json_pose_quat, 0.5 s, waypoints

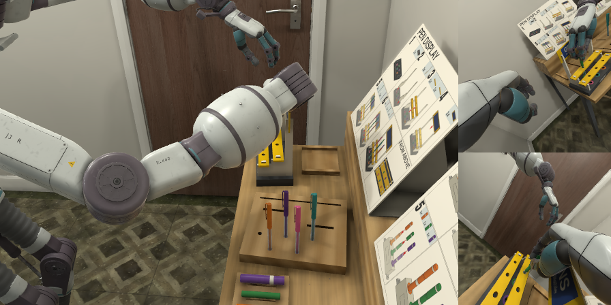R 798 153 149, 2 31 -95, -9 95 31, 0, tips 23 57 149, 30 75 156, 5 74 154. L 750 440 195, 12 -4 -99, -92 36 -13, 32, tips 23 -65 146, 30 -117 155, 6 -118 155. Base. Camera 724 -938 769, -5 83 -56, 100 2 -6
{"right": {"position": [0.798, 0.153, 0.149], "rotation": [0.014, -0.042, 0.987, 0.157], "gripper": 0.000, "thumb": [0.023, 0.057, 0.149], "index": [0.030, 0.075, 0.156], "middle": [0.005, 0.074, 0.154]}, "left": {"position": [0.750, 0.440, 0.195], "rotation": [0.036, -0.562, 0.825, -0.051], "gripper": 0.032, "thumb": [0.023, -0.065, 0.146], "index": [0.030, -0.117, 0.155], "middle": [0.006, -0.118, 0.155]}, "base": [0.000, 0.000, 0.000]}

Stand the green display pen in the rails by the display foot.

{"right": {"position": [0.798, 0.153, 0.148], "rotation": [0.017, -0.037, 0.986, 0.161], "gripper": 0.012, "thumb": [0.022, 0.046, 0.152], "index": [0.030, 0.080, 0.156], "middle": [0.006, 0.079, 0.154]}, "left": {"thumb": [0.023, -0.064, 0.147]}}
